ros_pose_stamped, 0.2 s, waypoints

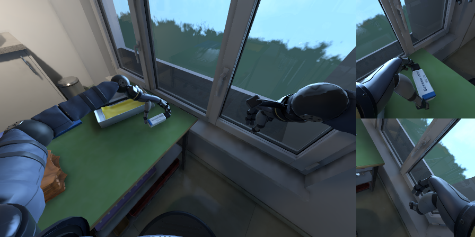R 460 -211 152, 0 0 -100, 100 0 0, 22, tips 15 28 124, 23 66 125, 6 66 126, -10 40 66, -22 39 59. L 557 170 50, -30 -27 -92, -67 74 0, 96, tips 16 20 119, 21 -112 121, 5 -110 123, -12 -106 122, -28 -104 102. Base. Camera 130 11 502, 68 10 -72, 14 -99 0
right_pose: {position: {x: 0.4600, y: -0.2108, z: 0.1523}, orientation: {x: -0.708, y: -0.706, z: -0.001, w: 0.001}}
right_gripper: {position: 0.0223}
right_thumb: {thumb_x: 0.0152, thumb_y: 0.0284, thumb_z: 0.1240}
right_index: {index_x: 0.0232, index_y: 0.0656, index_z: 0.1249}
right_middle: {middle_x: 0.0064, middle_y: 0.0657, middle_z: 0.1257}
right_ring: {ring_x: -0.0099, ring_y: 0.0402, ring_z: 0.0658}
right_little: {little_x: -0.0216, little_y: 0.0389, little_z: 0.0594}
left_pose: {position: {x: 0.5571, y: 0.1701, z: 0.0502}, orientation: {x: 0.353, y: -0.913, z: 0.072, w: 0.193}}
left_gripper: {position: 0.0960}
left_thumb: {thumb_x: 0.0165, thumb_y: 0.0196, thumb_z: 0.1194}
left_index: {index_x: 0.0205, index_y: -0.1119, index_z: 0.1210}
left_middle: {middle_x: 0.0047, middle_y: -0.1105, middle_z: 0.1234}
left_ring: {ring_x: -0.0124, ring_y: -0.1057, ring_z: 0.1215}
left_little: {little_x: -0.0283, little_y: -0.1041, little_z: 0.1024}
base: {forward: 0.0000, left: 0.0000, turn_left: 0.000}

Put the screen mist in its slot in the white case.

right_pose: {position: {x: 0.4601, y: -0.2109, z: 0.1523}, orientation: {x: -0.707, y: -0.707, z: -0.002, w: 0.001}}
right_gripper: {position: 0.0227}
right_thumb: {thumb_x: 0.0151, thumb_y: 0.0274, thumb_z: 0.1247}
right_index: {index_x: 0.0240, index_y: 0.0663, index_z: 0.1254}
right_middle: {middle_x: 0.0065, middle_y: 0.0661, middle_z: 0.1258}
right_ring: {ring_x: -0.0099, ring_y: 0.0401, ring_z: 0.0658}
right_little: {little_x: -0.0214, little_y: 0.0389, little_z: 0.0595}
left_pose: {position: {x: 0.5535, y: 0.1664, z: 0.0322}, orientation: {x: 0.352, y: -0.911, z: 0.076, w: 0.199}}
left_thumb: {thumb_x: 0.0135, thumb_y: 0.0036, thumb_z: 0.1224}
left_index: {index_x: 0.0202, index_y: -0.0839, index_z: 0.1270}
left_middle: {middle_x: 0.0052, middle_y: -0.0977, middle_z: 0.1254}
left_ring: {ring_x: -0.0123, ring_y: -0.1055, ring_z: 0.1215}
left_little: {little_x: -0.0282, little_y: -0.1040, little_z: 0.1025}
